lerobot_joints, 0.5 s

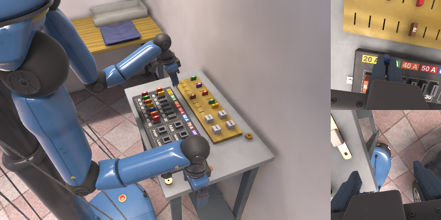R joints 14 -9 117 0 -107 -14, 363 -284 67, 0 0 -100, 0 -100 0, 94. L joints 4 6 108 1 -101 -4, 506 244 110, 21 0 -98, 0 -100 0, 8. Torso joints 790. Base. Camera 188 -635 806, 20 70 -69, 94 -34 -7
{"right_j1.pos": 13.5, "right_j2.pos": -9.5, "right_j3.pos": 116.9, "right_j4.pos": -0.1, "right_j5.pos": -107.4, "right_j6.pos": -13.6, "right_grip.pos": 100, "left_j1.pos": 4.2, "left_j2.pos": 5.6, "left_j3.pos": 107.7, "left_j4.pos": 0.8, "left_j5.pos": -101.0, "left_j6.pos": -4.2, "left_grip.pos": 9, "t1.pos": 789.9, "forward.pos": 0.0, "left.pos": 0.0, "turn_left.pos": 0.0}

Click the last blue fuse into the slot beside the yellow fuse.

{"right_j1.pos": 13.5, "right_j2.pos": -9.4, "right_j3.pos": 116.8, "right_j4.pos": -0.1, "right_j5.pos": -107.4, "right_j6.pos": -13.5, "right_grip.pos": 100, "left_j1.pos": 0.0, "left_j2.pos": -6.5, "left_j3.pos": 117.5, "left_j4.pos": 0.0, "left_j5.pos": -98.9, "left_j6.pos": -0.3, "left_grip.pos": 0, "t1.pos": 789.9, "forward.pos": 0.0, "left.pos": 0.1, "turn_left.pos": 0.0}
